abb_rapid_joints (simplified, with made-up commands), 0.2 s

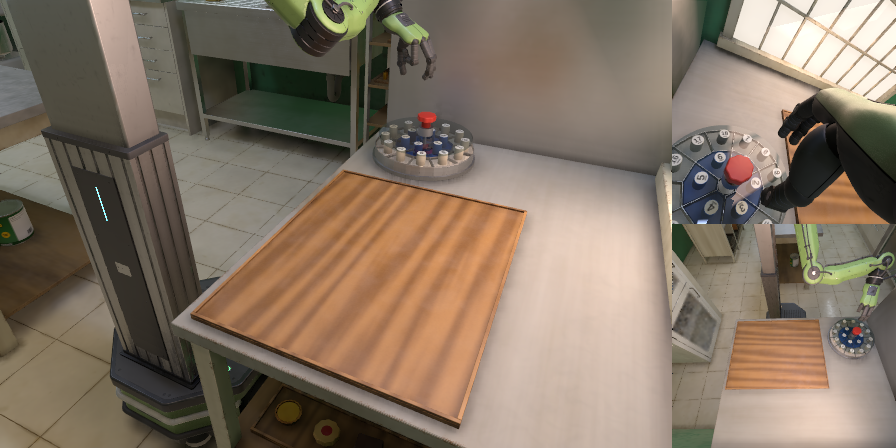R joints 7 43 98 -114 104, 393 -519 233, 3 -12 -99, -37 -92 10, 62, tips 15 8 124, 24 85 126, 6 85 125, -10 40 66. Torso joints 865. Base. Camera -733 -880 568, 74 38 -56, 46 -89 -1
MoveAbsJ [7.1,42.7,97.7,-114.5,104.0], v10, fine, tool0;
g_MoveTo 61.8;
Set_thumb [14.9,8.4,124.3];
Set_index [23.8,85.4,125.5];
Set_middle [6.1,85.0,125.1];
Set_ring [-9.8,40.2,66.1];
Set_torso [865.2];
Set_base [0.0,0.0,0.0];

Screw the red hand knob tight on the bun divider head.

Stop;
